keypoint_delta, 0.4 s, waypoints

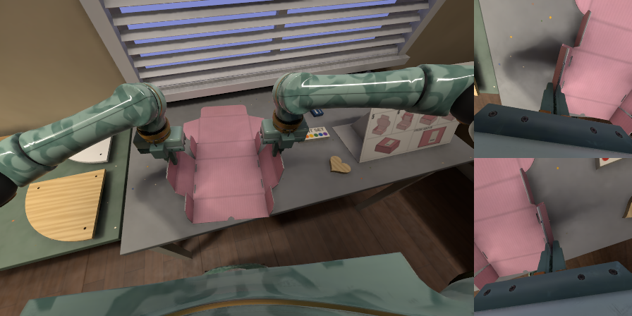R 121 431 312, 1 100 1, 100 -1 8, 2. L -192 435 284, -1 100 1, 100 1 9, 2. Base. Head -6 56. Camera 562, 0 83 56, 100 0 0

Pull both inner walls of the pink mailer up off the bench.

R459495458502499498493500497 L549494465498501499507501499 B500500500
